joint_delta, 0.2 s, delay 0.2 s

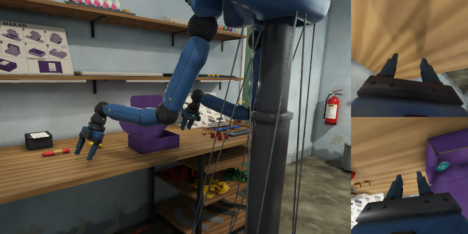R joints -29 -7 117 -17 -88 36, 451 -91 108, 46 -8 -88, 18 98 0, 38. L joints 27 16 79 -20 -81 92, 500 516 51, 6 42 -91, -87 -42 -25, 60. Torso joints 732. Base. Camera -562 938 424, 72 -67 -17, -68 -73 2

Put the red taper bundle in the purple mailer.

R499501499499499501500 L501502496500502500500 B492567430
